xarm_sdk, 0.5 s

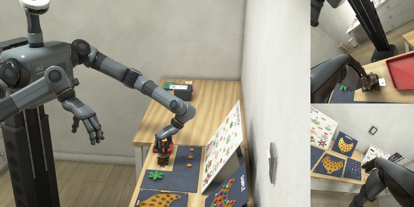R 540 -239 356, 0 0 -100, 100 0 0, 96, tips 17 -13 122, 29 106 123, 6 107 125, -18 107 121. L 549 248 64, -1 0 -100, 68 74 0, 5, tips 17 -36 124, 24 -58 125, 6 -58 125, -13 -40 65. Base. Camera 1413 -1120 967, -51 77 -38, 84 55 -2
right.set_servo_cartesian([539.5, -238.5, 356.2, -180.0, 0.0, 90.0])
right.set_gripper_position(850)
right.move_thumb(16.8, -12.7, 121.9)
right.move_index(29.1, 106.0, 123.5)
right.move_middle(5.6, 107.0, 124.6)
right.move_ring(-18.0, 106.8, 121.1)
left.set_servo_cartesian([549.5, 248.1, 63.5, -179.8, -0.2, 137.5])
left.set_gripper_position(48)
left.move_thumb(16.9, -36.2, 123.9)
left.move_index(24.5, -58.1, 124.9)
left.move_middle(5.6, -58.1, 125.1)
left.move_ring(-13.1, -40.2, 64.5)
base.move(0.0, 0.0, 0.0)

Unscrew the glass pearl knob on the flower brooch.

left.set_servo_cartesian([548.6, 246.8, 63.5, -180.4, -0.3, 177.9])
left.set_gripper_position(0)
left.move_thumb(17.9, -43.5, 121.8)
left.move_index(24.5, -54.1, 124.0)
left.move_middle(5.6, -54.6, 123.1)
left.move_ring(-13.2, -40.2, 60.2)
